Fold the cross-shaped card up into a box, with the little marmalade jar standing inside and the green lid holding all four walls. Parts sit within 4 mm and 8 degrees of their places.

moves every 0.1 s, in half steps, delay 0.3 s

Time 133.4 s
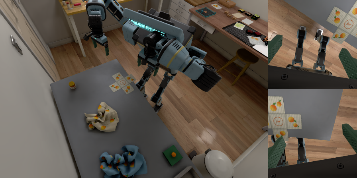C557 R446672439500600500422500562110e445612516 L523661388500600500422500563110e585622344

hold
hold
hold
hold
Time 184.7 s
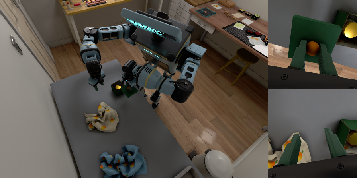C557 R441705381500600500551500586047e428655456 L497702382500600500438500579023e563647343

hold
R500500500500500500500
hold
L499500502
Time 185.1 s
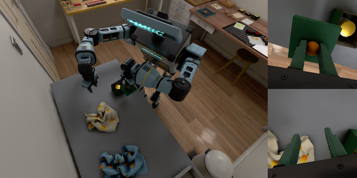C557 R435705378500600500543500590047e429655455 L496702383500600500437500578023e562647343

L494500505499500502500
L485502513498500503500
L469504527496500505500
L455506539494502508500
L445506549493502510500
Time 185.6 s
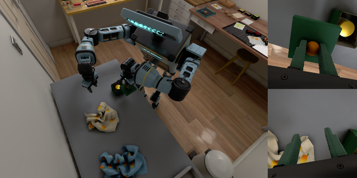C557 R435705378500600500542500591047e429655455 L494702384499600499437500578023e561647344

L441508550494502511500e448494541
L451512541495502509500
L466514524494500508500
L481518511
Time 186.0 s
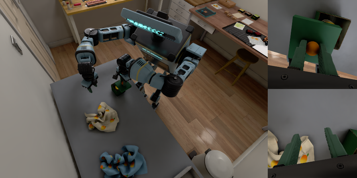C557 R435705378500600500543500591047e429655455 L483704394493600495438500579023e550647352

L490518503
L492512497500500503500
L492504494
L493500492501500498500
